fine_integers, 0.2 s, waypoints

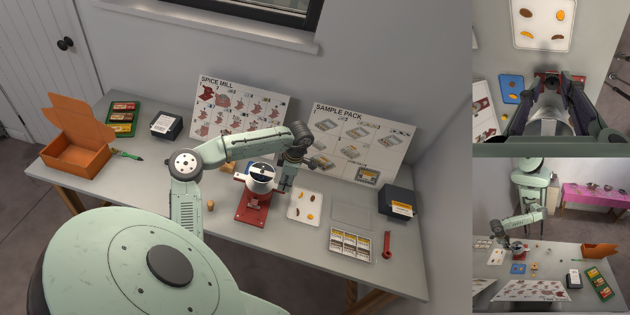R 753 -134 152, 0 0 -100, -100 -8 0, 35. Base. Camera 60 -94 1004, 65 15 -74, 30 -95 7
75304,-13391,15168,23032,-21359,74,3491,0,0,0

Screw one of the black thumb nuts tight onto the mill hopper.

75249,-13452,15195,23042,-21360,86,3495,24,5,0
